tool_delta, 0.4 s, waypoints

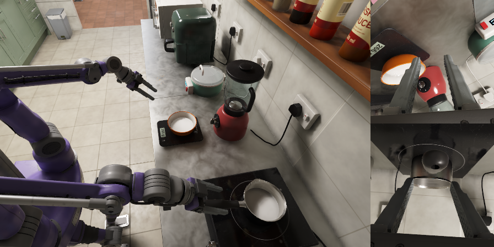R 117 622 235, 78 62 9, -11 0 99, 60. L -155 641 772, 64 76 12, 21 -32 92, 38. Camera 1658, 1 74 67, 100 -1 0

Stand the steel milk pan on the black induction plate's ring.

R502500442500520500500 L500500500
